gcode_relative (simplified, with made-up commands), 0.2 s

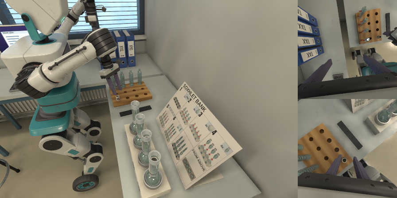R 367 -32 125, 17 -18 -97, -71 -70 1, 48. L 300 300 352, 0 0 -100, 0 -100 0, 128. Base. Camera 322 -805 672, 25 73 -63, 95 -31 2

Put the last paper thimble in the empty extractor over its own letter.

T1 G91 G1 X-2.3 Y13.6 Z-15.7
